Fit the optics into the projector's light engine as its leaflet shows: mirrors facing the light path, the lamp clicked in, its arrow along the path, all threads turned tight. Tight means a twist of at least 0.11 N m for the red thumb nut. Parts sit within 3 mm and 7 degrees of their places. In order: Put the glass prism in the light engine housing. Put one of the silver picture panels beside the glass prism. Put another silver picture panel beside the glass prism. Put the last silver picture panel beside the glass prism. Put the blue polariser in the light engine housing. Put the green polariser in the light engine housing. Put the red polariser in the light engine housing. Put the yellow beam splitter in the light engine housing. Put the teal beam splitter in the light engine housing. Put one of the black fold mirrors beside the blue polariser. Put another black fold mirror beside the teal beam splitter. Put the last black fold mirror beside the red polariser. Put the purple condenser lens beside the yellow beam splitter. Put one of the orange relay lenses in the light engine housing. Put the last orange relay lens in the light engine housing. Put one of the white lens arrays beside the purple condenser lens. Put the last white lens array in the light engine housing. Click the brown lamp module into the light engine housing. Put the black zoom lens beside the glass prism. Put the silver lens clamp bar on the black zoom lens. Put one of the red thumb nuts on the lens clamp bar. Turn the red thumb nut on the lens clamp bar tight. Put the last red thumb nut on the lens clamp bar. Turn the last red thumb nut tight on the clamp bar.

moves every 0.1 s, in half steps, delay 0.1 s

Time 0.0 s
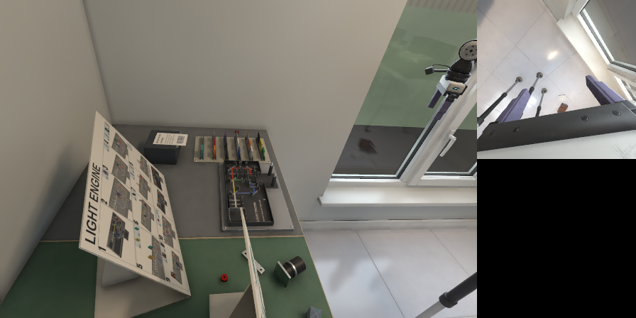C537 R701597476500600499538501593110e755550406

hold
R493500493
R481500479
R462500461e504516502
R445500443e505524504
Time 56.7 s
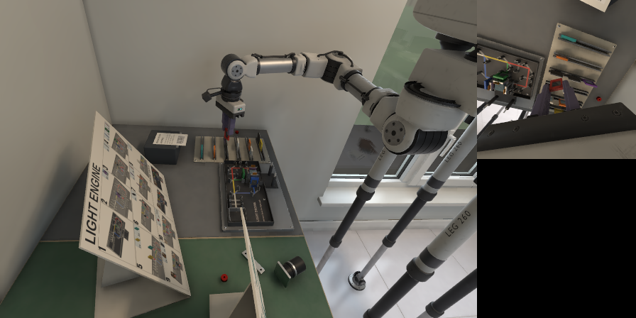C537 R503623446500600500434500575025e590562472

R581504412499396498500e534506508
R577510417499402498500e529512507
R561520433499422498500e518516505
R537536458499450498500
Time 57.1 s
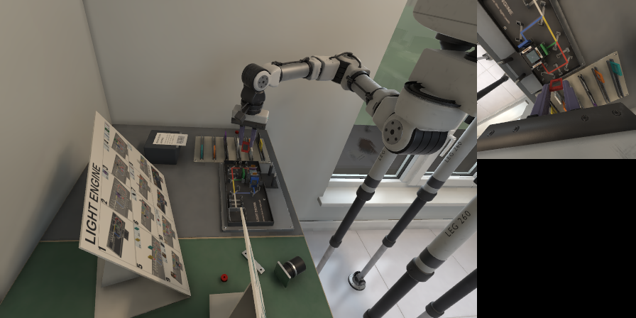C537 R520623429500600500401500512025e598563474

R518538481499476498500
R507524493
hold
hold
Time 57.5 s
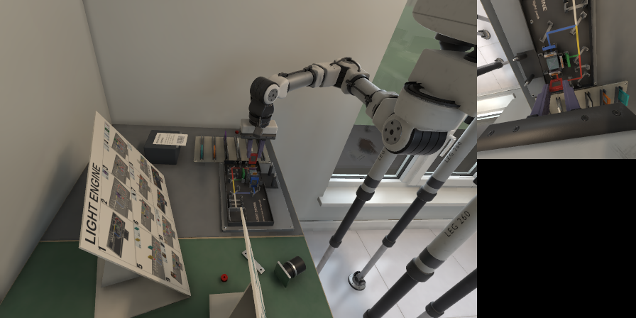C537 R525629423500600500401500488025e599567475

hold
hold
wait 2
R498516501
R498532501
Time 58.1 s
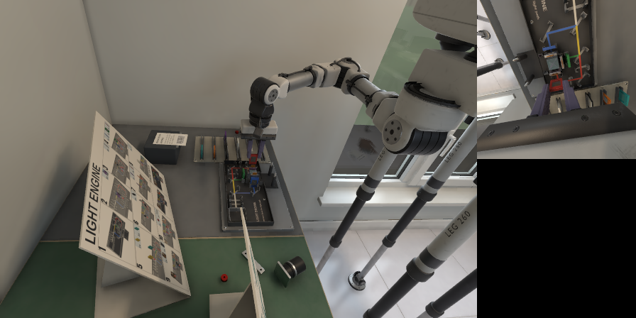C537 R525630423500600500401500489025e599567475

R499538498
R499534498
R500528500
R500524500
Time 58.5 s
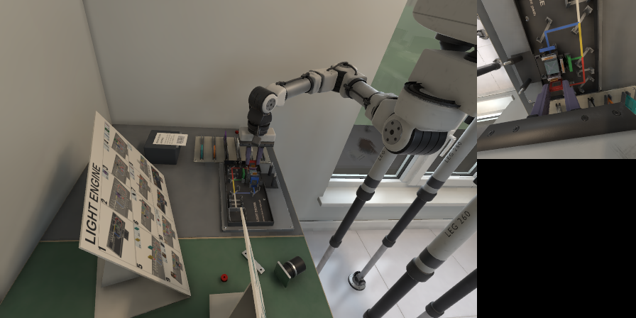C537 R525637423501600500401500489025e598571475

R500524500
R500520500e501504502
R500512500
hold
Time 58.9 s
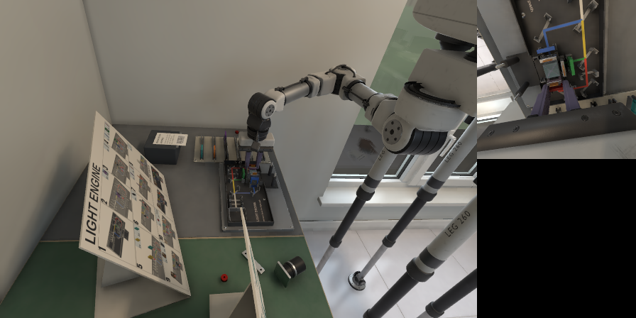C537 R525641423500600499401500489025e598573475

hold
R498504501500500500519
hold
hold
R500504500
